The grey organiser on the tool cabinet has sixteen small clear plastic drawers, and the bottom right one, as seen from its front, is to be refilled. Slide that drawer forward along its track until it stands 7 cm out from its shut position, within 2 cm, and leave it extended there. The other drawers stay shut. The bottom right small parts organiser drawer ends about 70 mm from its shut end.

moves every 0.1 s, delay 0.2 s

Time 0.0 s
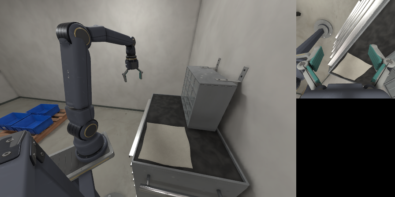C530 R476557411500600507589497545096e444497339

hold
R501501500
R506503501501502500500
R514506501504505499500
R523509501506507498500
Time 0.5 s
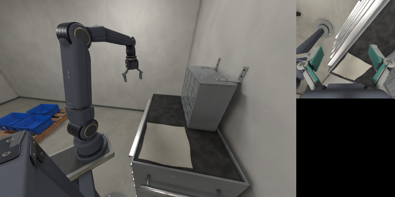C530 R476557411500600507589497545096e444497340

R532512501508510498500
R541516499510513497500
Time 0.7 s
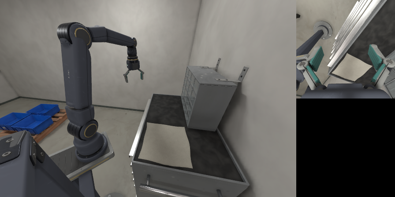C530 R479558411501600509591495542096e445497339

R547518499513515496500
R551518499515518496500
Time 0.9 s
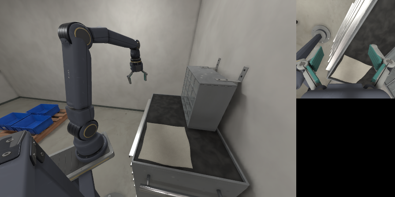C530 R486561412503599515593492535096e446497339

R552518501518521496500
R549518506521524497500e507503506
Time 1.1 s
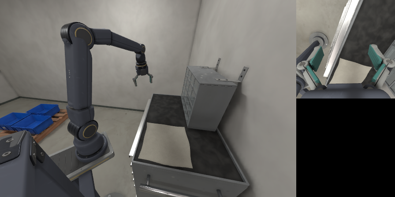C530 R496565412508597523596487523096e448497339

R546518512523528498500e508504511
R544518516524531499500e510506514
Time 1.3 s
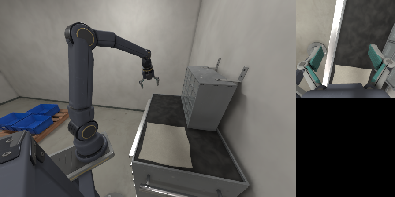C530 R507569412515593534598482506096e450497339

R542517513524533500500e511507516
R541518505522535500500e510508517
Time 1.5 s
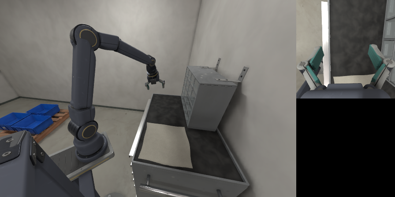C530 R517573415524586545597483482096e452498342

R541520493518538499500e509509518
R539523480513539499500e509510518
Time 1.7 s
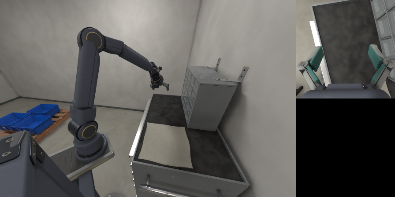C530 R527577418535577553589489457096e454500346

R535525468510538499500e509510517
R529525460507537498500e508510516
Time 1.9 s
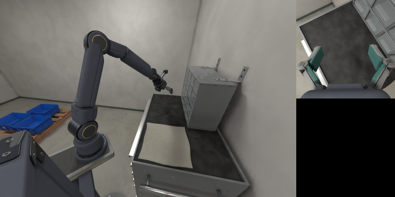C530 R536581416550570551574496432096e456502350

R521525453503536498500e506509515
R513524450500533498500e505509514
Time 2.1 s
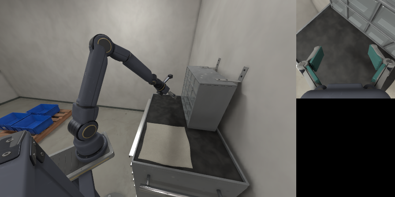C530 R544587410564566540551502414096e458504353

R507520452498529498500e505508512
R501517459497524499500
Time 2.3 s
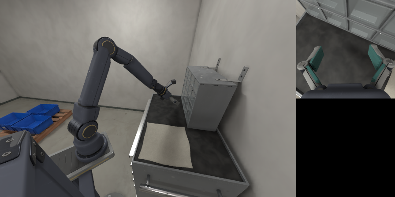C530 R549592400573564523526504404096e460506356

R498513467497519499500
R497509476498514499500
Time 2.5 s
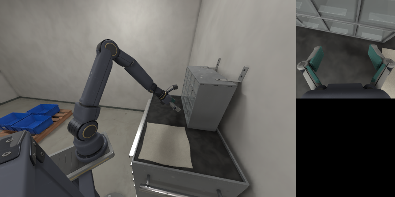C530 R551597389577563505504503400096e461508359

R498505486499508500500
R499502494
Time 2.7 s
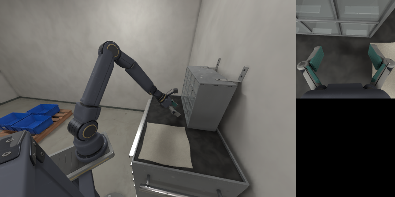C530 R550600381577563493490501401096e462509361

hold
hold
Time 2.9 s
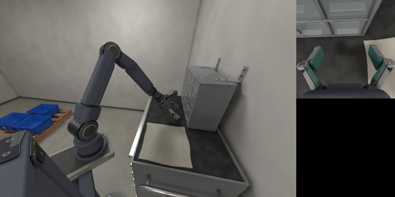C530 R550601378577563487483500401096e462510361

hold
R505503499500500500484
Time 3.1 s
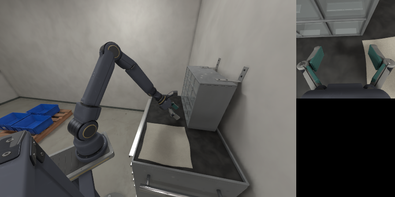C530 R550601377577563487483500402096e462510361

R509507498
R513509497
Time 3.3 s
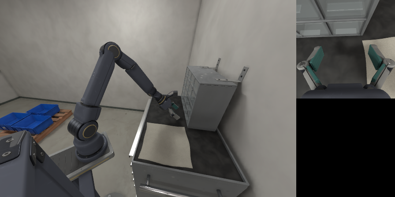C530 R550601377577563487483500402096e462510361

R516509496
R517507496
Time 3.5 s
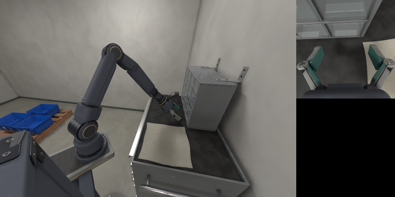C530 R553603377577563486483500402096e464511362

R514506497500499500460
R511504498500499500463
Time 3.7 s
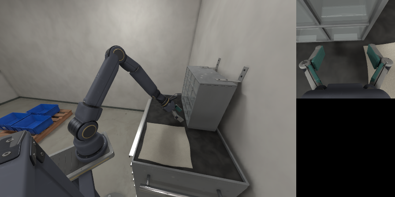C530 R556605376577563486482500402089e466513364

R507502499
R504501499
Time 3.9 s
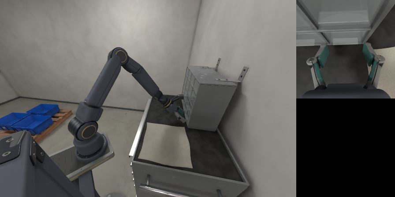C530 R559606375577563487483500401072e469515364

R501500500
hold
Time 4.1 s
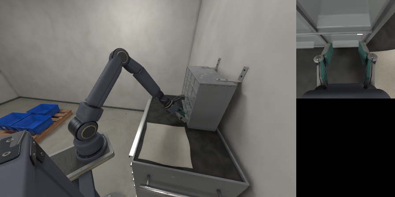C530 R561606375577563487483500401056e470516365

hold
R497500501
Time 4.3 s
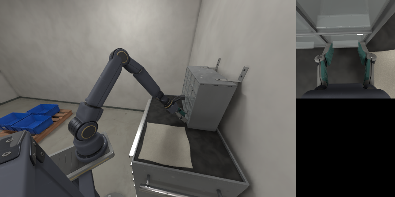C530 R561606375577563487483500401055e470516365

R493500502500500500490
R487500503
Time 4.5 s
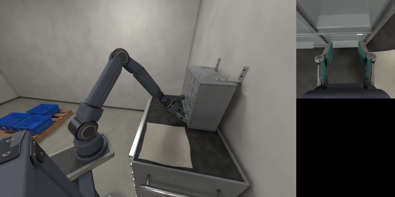C530 R561606375577563487483500401055e470516365

R481500504
R478500504
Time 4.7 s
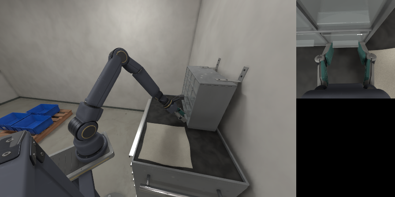C530 R559606375577563487483500401055e469515365

R478500504
R479500504
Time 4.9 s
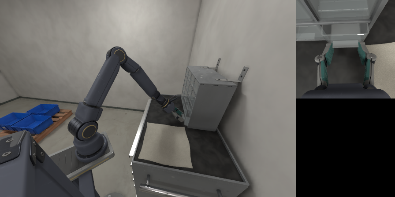C530 R554606376577563487483500401055e467514364

R481500503
R485500503
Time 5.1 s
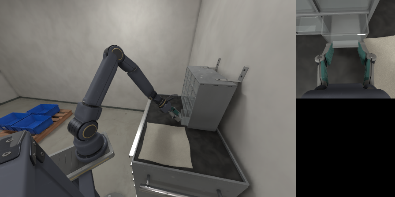C530 R549606377577563487483500401055e464513364

R490500502
hold
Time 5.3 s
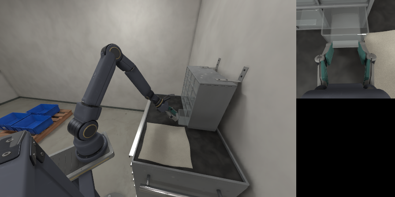C530 R545606378577563487483500401055e462512364

R499500500
hold
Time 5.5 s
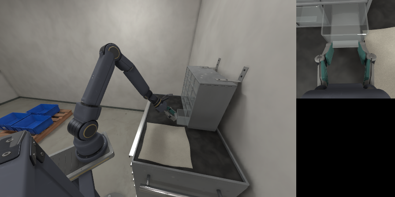C530 R544606378577563487483500401055e461511364

hold
R500500500500500500530
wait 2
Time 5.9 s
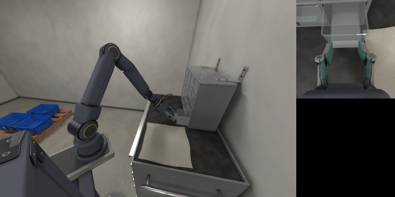C530 R544606378577563487483500401055e461511364

hold
hold
hold
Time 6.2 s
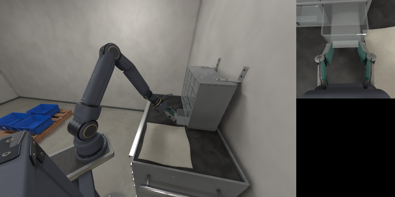C530 R544606378577563487483500401056e461511364

hold
hold
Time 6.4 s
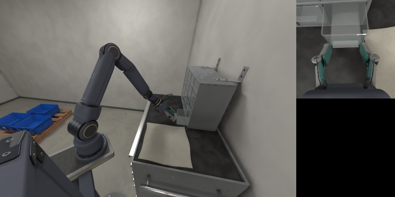C530 R544606378577563487483500401068e461511364

hold
hold
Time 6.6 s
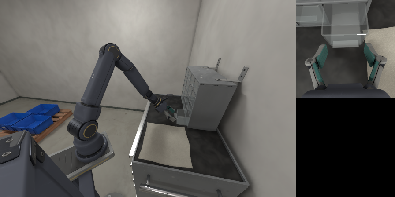C530 R544606378577563487483500401085e461511364

R497498500500499501500
R491494502500497501500
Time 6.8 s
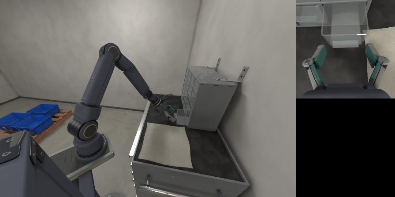C530 R544606378577563487483500401085e461511364

R484488504500494501500
R479481505500492502500
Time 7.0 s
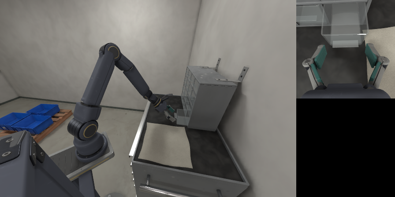C530 R543606378576563487484500401085e461510363

R477475505500491503500
R479472504500490504500
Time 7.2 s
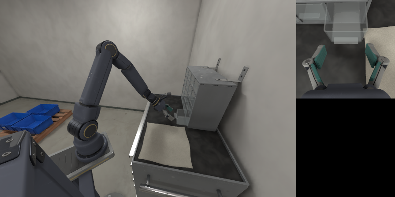C530 R540604379577564491488500401085e458508360

R483475504500491503500
R488481503500494502500
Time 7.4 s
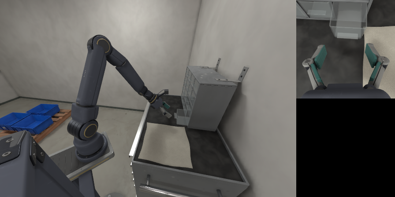C530 R535598380576565496495500400085e454503354

R493488502500496501500
R497495500
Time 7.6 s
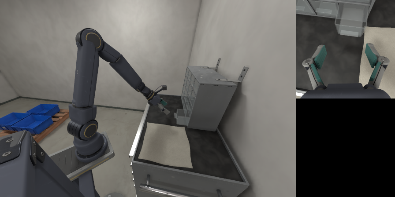C530 R531592380574567501502500400085e450499346

hold
hold
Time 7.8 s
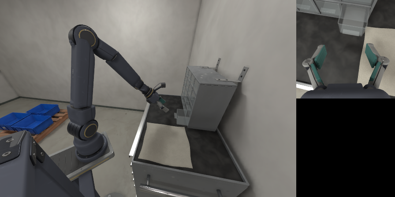C530 R529589381573568504506500400085e448498343

hold
hold
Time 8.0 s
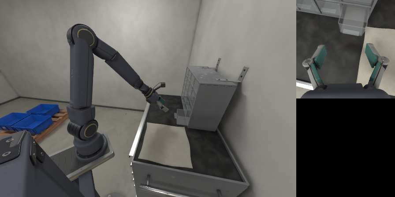C530 R529589381573568504506500400085e448498342

hold
hold
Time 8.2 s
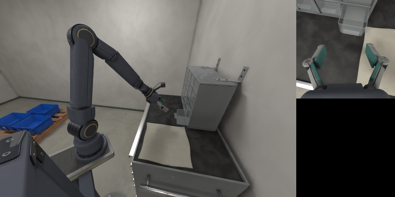C530 R529589381573568504506500400085e448498342

hold
hold
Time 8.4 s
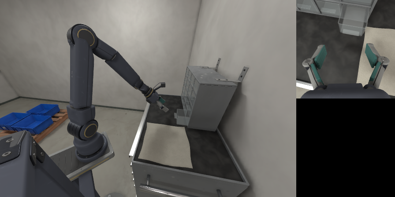C530 R529589381573568504506500400085e448498342

hold
hold
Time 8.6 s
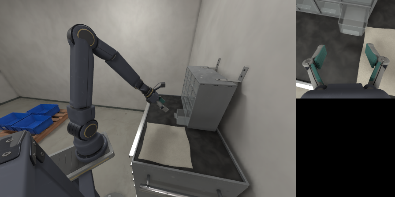C530 R529589381573568504506500400085e448498342

done
